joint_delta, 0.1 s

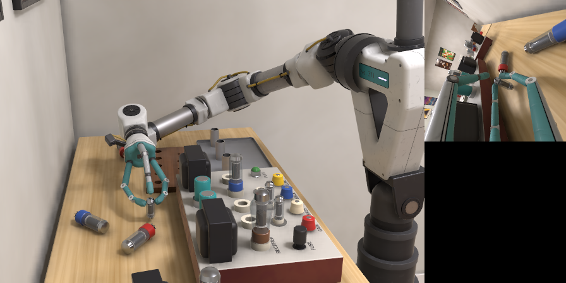R joints 54 55 -63 84 -39 64 -93, 569 -89 62, -2 94 -33, 0 -33 -94, 25, tips 0 -23 200, 15 8 201, -15 8 201. Torso joints 268. Base. Camera 679 943 570, -23 -91 -34, -97 24 -1

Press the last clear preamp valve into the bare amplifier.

R494500502501504497496485t500500500i497499499m503499499 B500500500
